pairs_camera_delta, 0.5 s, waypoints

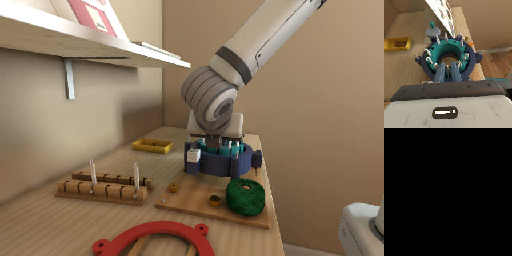R 70 32 527, 20 39 90, 96 9 -25, 15. Base. Camera 1060, 3 -98 -22

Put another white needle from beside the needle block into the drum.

position x=+0 y=-24 z=-5 rotation rx=-0.1 ry=+0.2 rz=+0.2
